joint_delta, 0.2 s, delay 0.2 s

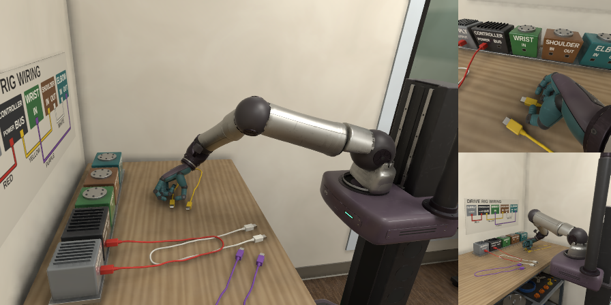R joints 9 77 -53 78 113 80 -76, 599 -231 829, 6 55 -84, 99 -10 0, 15, tips 17 26 106, 17 68 108, 6 44 74, -10 40 66, -22 39 60. Torso joints 681. Base. Camera 651 678 1380, -24 -90 -37, -97 23 7

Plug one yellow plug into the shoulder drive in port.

R497504503502504496496499t501502500i500497500m500500500r500500500l500500500
